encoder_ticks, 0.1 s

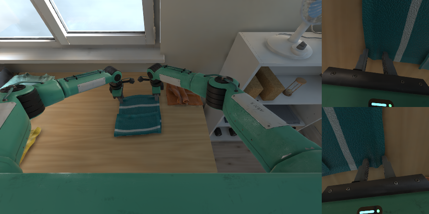R joints 70 -2 -96 42 79 -72 -46, 703 29 765, 0 0 -100, 100 5 0, 32. L joints 68 33 -93 69 77 -70 -48, 680 253 765, 0 0 -100, -100 -6 0, 33. Torso joints 673. Base. Head 0 54. Camera 128 1 1454, 58 0 -81, 0 -100 0
2842,2021,961,2522,2952,1232,1521,32,2826,2424,995,2831,2927,1250,1503,33,673,0,0,2048,2048,2666

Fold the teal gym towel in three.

2839,2025,959,2531,2949,1234,1528,26,2823,2429,994,2839,2925,1253,1507,27,673,0,0,2048,2047,2666
